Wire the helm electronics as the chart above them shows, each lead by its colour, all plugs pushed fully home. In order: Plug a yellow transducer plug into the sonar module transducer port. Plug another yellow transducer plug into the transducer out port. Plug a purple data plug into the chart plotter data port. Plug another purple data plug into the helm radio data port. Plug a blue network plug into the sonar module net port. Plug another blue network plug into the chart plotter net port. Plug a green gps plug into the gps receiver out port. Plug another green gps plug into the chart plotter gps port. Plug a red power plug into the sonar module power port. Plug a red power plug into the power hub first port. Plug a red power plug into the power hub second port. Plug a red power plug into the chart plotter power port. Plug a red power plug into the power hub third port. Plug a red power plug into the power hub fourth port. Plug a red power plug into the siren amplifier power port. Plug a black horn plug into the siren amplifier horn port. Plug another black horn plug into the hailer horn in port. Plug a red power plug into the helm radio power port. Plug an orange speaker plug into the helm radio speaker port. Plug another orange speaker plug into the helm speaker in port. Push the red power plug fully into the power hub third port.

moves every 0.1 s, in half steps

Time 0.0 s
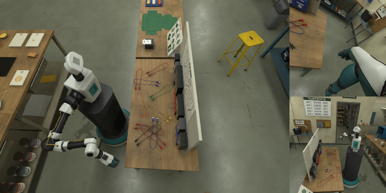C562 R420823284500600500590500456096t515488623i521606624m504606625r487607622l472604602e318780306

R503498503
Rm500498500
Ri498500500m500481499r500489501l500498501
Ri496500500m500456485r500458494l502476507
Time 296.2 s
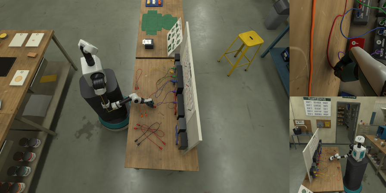C562 R505885421555564446570500572000t510541624i517551625m506545562r490543556l478542551e387866413

R467508506500504500500
R483510504
R494506502
hold
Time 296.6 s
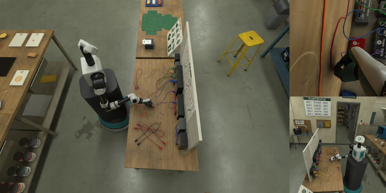C562 R500887421554564445571500570000t510541624i517551625m506545562r490543556l478542551e383867414

R500500503
hold
hold
Rt506517494
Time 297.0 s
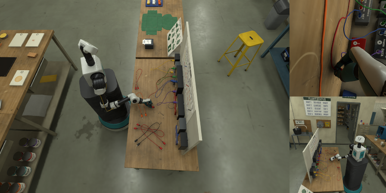C562 R500887421554564445571500570000t510541624i517551625m506545562r490543556l478542551e383867415

hold
hold
hold
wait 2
Rt506511496i502489495m500500502r500499502l500500501
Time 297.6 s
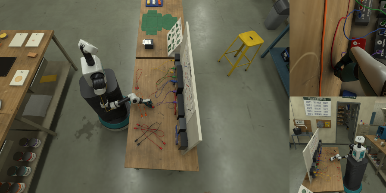C562 R500887421554564445571500570000t511541624i517551625m506545562r490543556l478542551e383867415

Rt505497499i500504499m500499507r500497503l501498503
Rt505485501i498519501m500500508r500498505l501498507
Rt503482501i497521501m500500506r500498508l500498504
Ri498519500m500500503l500499503
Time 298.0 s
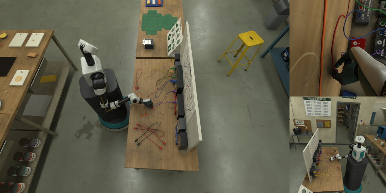C562 R500887421554564445571500570010t515529624i516565626m506545570r490540561l479540556e383867415

Rt500494500i499508499m500500502l500500502
Ri500501500m500500502r500500502
Rm500500502
Rl500500502
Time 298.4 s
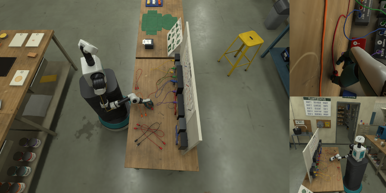C562 R500887421554564445571500570019t515523624i515572626m506544573r490540566l478539558e383867415

hold
Rm500499501
Rl501500500
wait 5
R498496501
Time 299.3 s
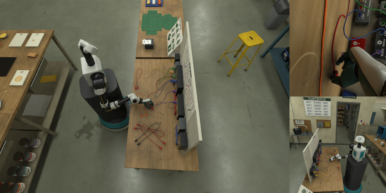C562 R500887421554564445571500570018t515523624i515571626m506543574r490540566l479539559e383867415

R498484501
R498468501
R501450502505500503500
R501440502512500508500
